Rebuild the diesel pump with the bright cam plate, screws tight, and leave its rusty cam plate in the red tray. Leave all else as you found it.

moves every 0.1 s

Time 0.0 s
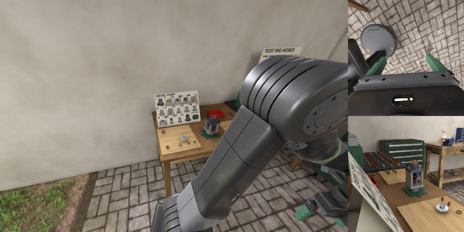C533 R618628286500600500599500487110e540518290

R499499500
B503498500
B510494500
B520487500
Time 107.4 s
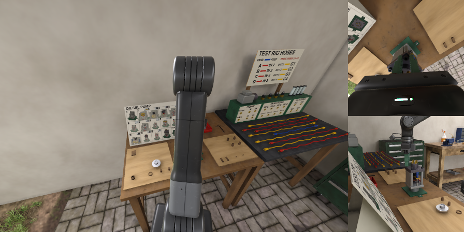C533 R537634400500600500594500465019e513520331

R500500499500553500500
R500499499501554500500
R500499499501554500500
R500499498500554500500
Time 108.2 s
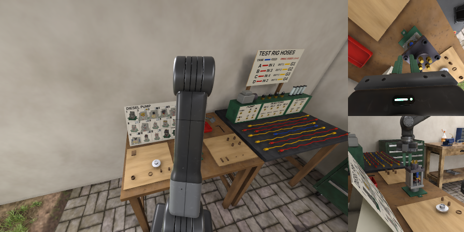C534 R536640397500600500448500415019e513525328

R500499499501553500500
R500499499501550500500
R500499499500531500500
hold
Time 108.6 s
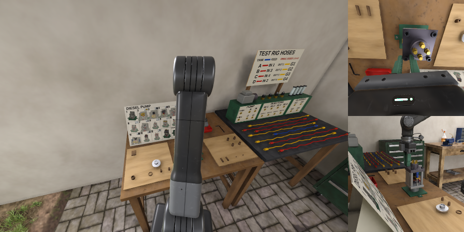C534 R536640397500600500407500463019e513525328

R500500499500501500500
hold
R500499499500500500481
hold
hold
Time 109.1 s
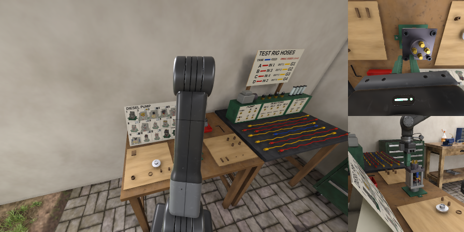C534 R536640398500600500406500467013e513525328

hold
R500499499500496500500
R500499499500477500500
R500499499500457500500
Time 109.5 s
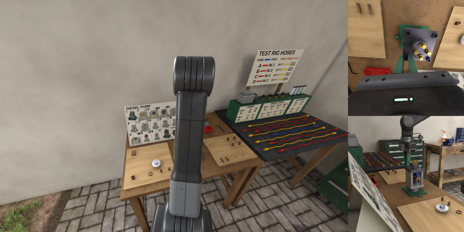C534 R536640398500600500408500460012e513525328

R499499499500448500500
R499499499500446500500
R499499499500446500500
R500499499500446500500
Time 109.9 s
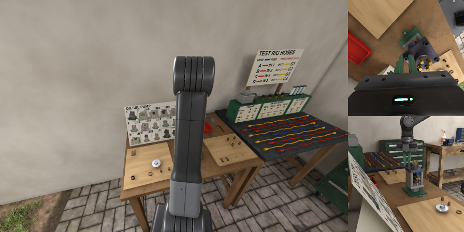C534 R536640398500600500474500403012e512525328

R500499499500446500500
R499499499500447500500
R499499499500447500500
R499499499500446500500
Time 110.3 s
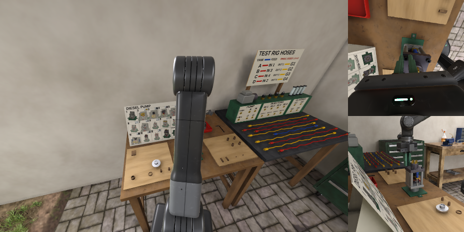C534 R536640398500600500553500416012e512525327

R499499499500446500500
R500499498500446500500
R500499498500446500500
R500499498500446500500
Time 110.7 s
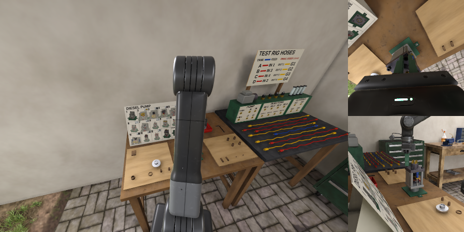C534 R536640398500600500599500483012e513525327

R499499498499446500500
R499499498499447500500
R499499498500447500500
R500499499500446500500
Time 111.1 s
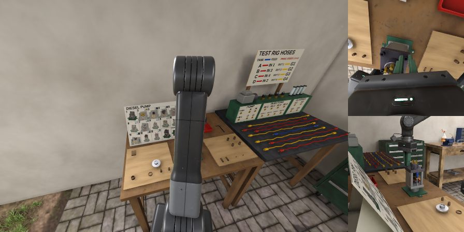C534 R536640397500600500579500561012e512525327

R500499499500446500500
R500499499500446500500
R500499499500446500500
R500499499500446500500
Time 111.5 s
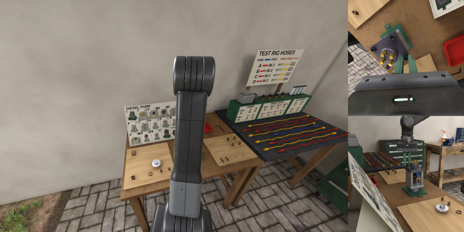C533 R537634400500600500509500600012e513520330

R500498499500446500500
R500498499500447500500
R499499499500447500500
R499499499500450500500
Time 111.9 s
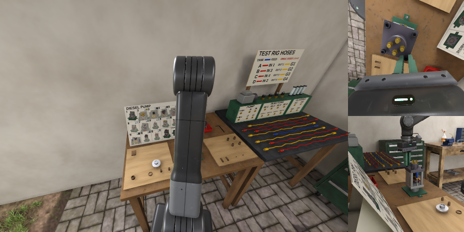C534 R536639398500600500432500573012e512525327

R500499499500469500500
hold
R500499499501498500500
hold
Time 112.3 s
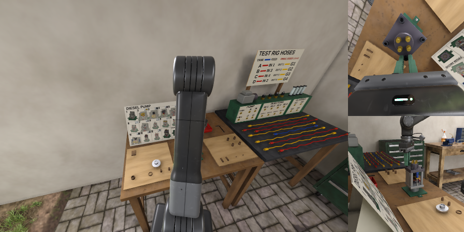C534 R536639398500600500415500552012e512525327

hold
hold
R500500499500501500515
R500501499500501500507
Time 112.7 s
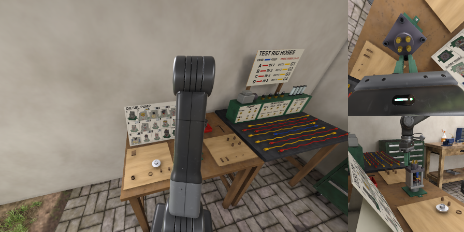C534 R536639398500600500415500552012e512525327

R500500499500500500500
hold
hold
hold
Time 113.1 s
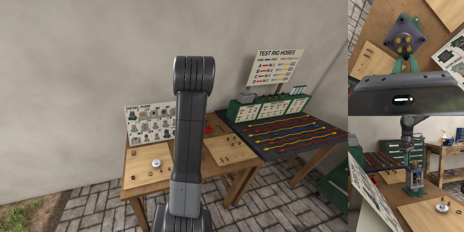C534 R536640398500600500415500552019e513525327

R499499499500501500500
R499498499500506500500
R500496499500514500500
R500493499500527500500
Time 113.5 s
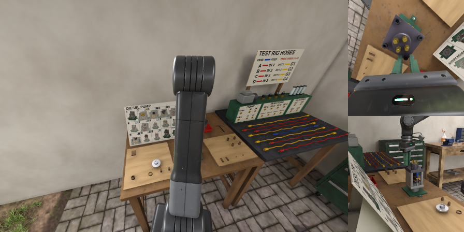C533 R537633400500600500425500566019e513519330

R500490499500539500500
R500488499500547500500
R500486499500551500500
R500486498500552500500
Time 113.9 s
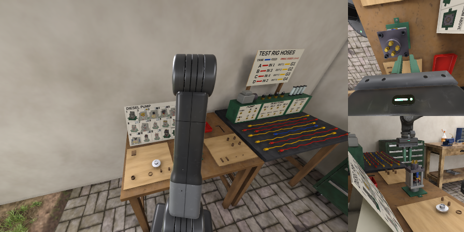C534 R536633398500600500487500599019e512524324

R499487498500553500500
R498489496500553500500
R497492494500553500500
R494495490500553500500
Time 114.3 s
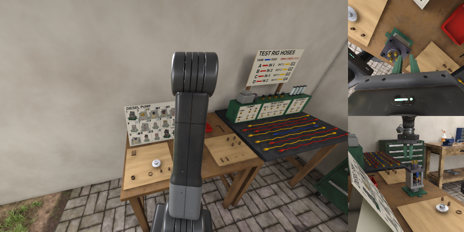C533 R536623399500600500565500576019e512517324

R492498487500553500500
R492499486500553500500
R493500486500553500500
R493500486500553500500
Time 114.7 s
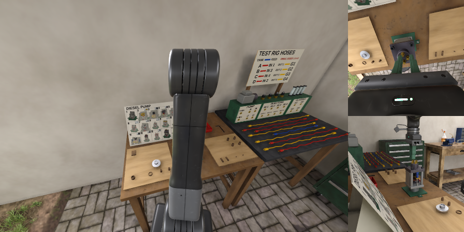C533 R533623393500600500600500505019e511515319

R492499486500553500500
R492499486500553500500
R492500486500553500500
R492500487500553501500
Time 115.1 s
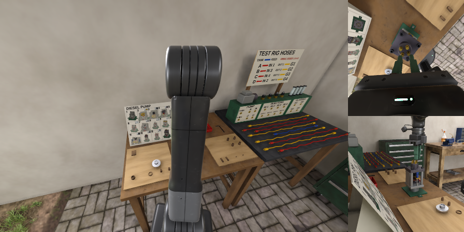C533 R529623387500600500572500431019e509513313

R492499487500553501500
R492499486500553500500
R493500487500553500500
R495504490500553500500
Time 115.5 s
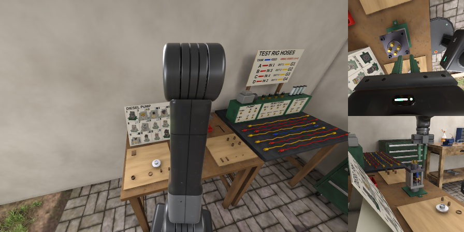C533 R526623382500600500498500400019e508512308

R497508495500553500500
R499511498500553500500
R500512499500551500500
R500510499500544500500
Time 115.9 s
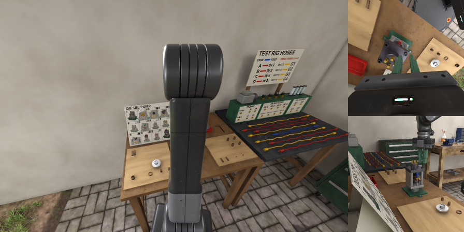C533 R526628381500600500428500431019e508512310

R500509499500536500500
R500510499500525500500
R500512500501515500500
R500511500501507500500
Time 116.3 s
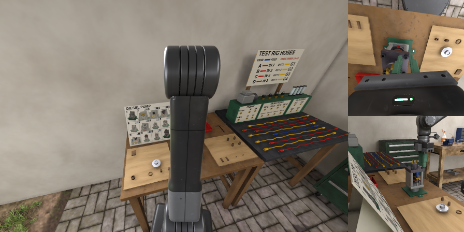C533 R526633381500600500409500458019e508513313

R500509499
R500505499
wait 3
R500500499500500500481
hold
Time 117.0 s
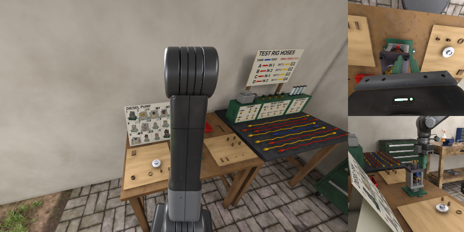C533 R526635381500600500409500459019e508514315

hold
hold
hold
hold
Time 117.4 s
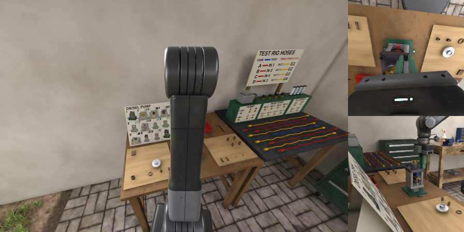C533 R526635381500600500409500459012e508514315

R499499499500487500500
R499499499500465500500
R499499499500451500500
R499499499500446500500
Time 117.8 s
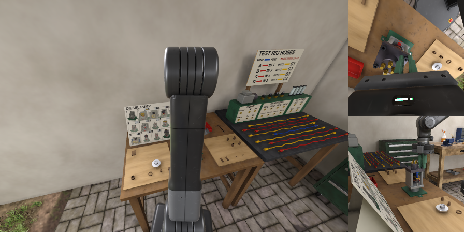C534 R525641378500600500445500417012e508519312

R499499499500446500500
R499499499500446500500
R498499498500445500500
R498499498500445500500
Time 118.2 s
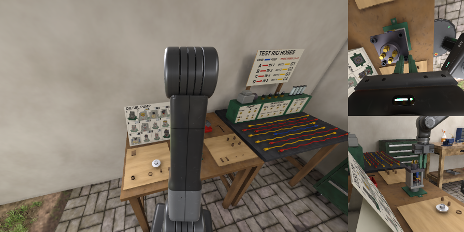C534 R525641378500600501525500403012e508519312

R498499498499446500500
R498499498499446500500
R499499497499446500500
R499499497499446500500
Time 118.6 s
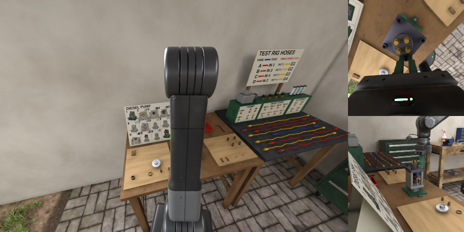C534 R525641378500600501588500452012e508519312

R499499497499445500500
R499499497499445500500
R499499497499446500500
R500499497499446500500
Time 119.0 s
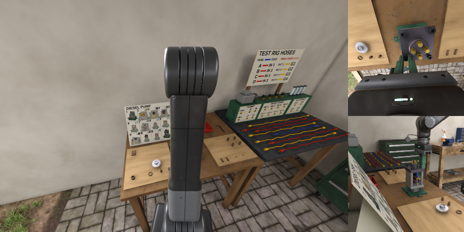C534 R525641378500600501594500533012e508519312

R500499497499445500500
R500499497499445500500
R500499497500446500500
R500499497500446500500
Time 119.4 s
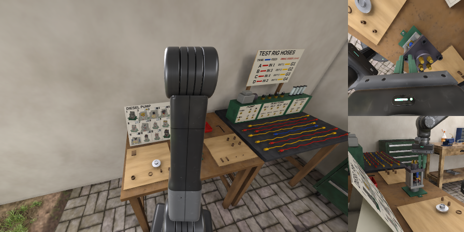C533 R526635381499600500540500592012e508514315

R501499498500446499500
R501499498500446499500
R501499498500445499500
R501499498500445500500
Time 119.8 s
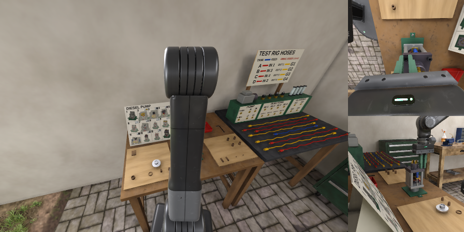C533 R526635381500600500459500591012e508514315

R501499498500446500500
R501499499500446499500
R500499499500458499514
R500499499500480500507
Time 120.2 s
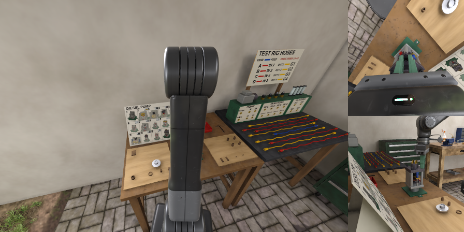C533 R526635381500600500411500545016e508514315

hold
hold
hold
hold
R500500499500512500500
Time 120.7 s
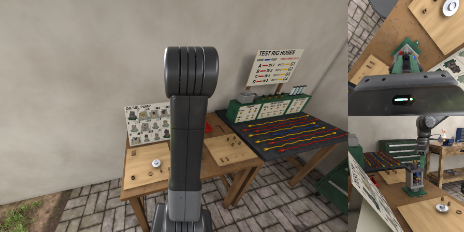C533 R526635381500600500410500544019e508514315

R500500499500534500500
R500500500500549500500
R500499500500554500500
R500499499500554500500
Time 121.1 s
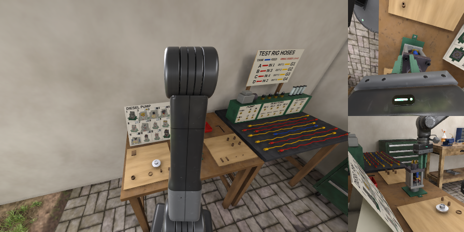C533 R526635381500600500456500590019e508514315

R500500499500554500500
R500500499500554500500
R500500499500554500500
R500499499500553500500
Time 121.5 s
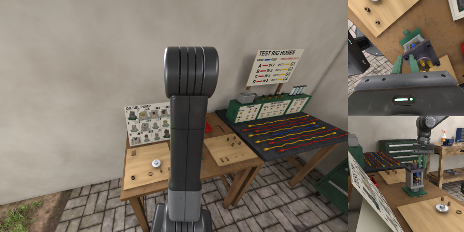C533 R526635381500600500537500593019e508514315

R500499500500553500500
R500500500500554500500
R500500499500554500500
R500499499500554500500
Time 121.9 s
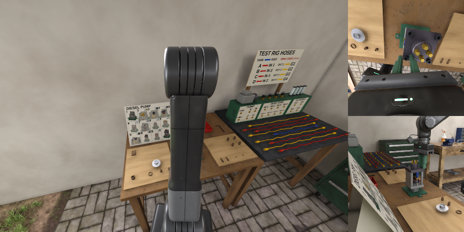C533 R526635381500600500589500545019e508514315

R500499499500554500500
R500500500500554500500
R500500500500554500500
R500500499500553500500
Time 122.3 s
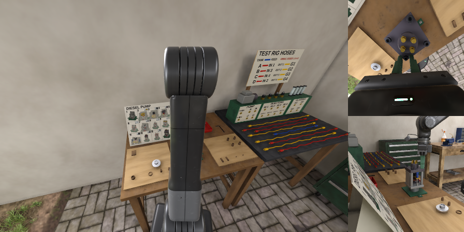C533 R526635381500600500589500455019e508514315

R500500499500553500500
R500499499500554500500
R500499499501554500500
R500500499501554500500
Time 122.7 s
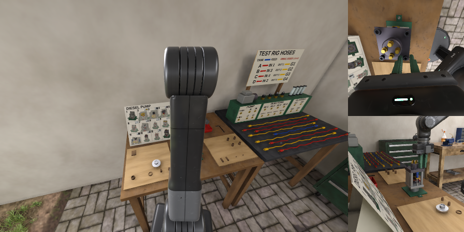C533 R526635381500600500537499407019e508514315

R500500500500554500500
R500499500500554500500
R500499499500553500500
R500500499500553500500
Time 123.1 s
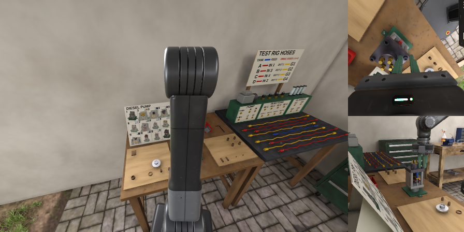C533 R526635381500600500456500410019e508514315

R500500500501554500500
R500500499501542500500
R500499499500519500500
hold
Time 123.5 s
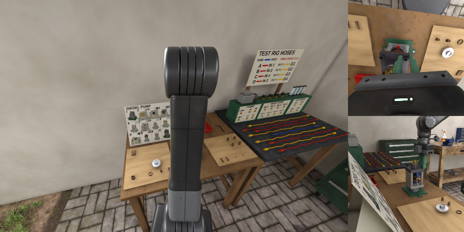C533 R526635381500600500409500458019e508514315

R500500500500500500500
R500500499
R500500499500500500481
hold
hold
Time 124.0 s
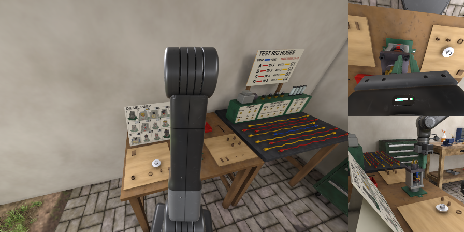C533 R526635381500600500409500459019e508514315

hold
hold
R499499499
R499499499500488500500
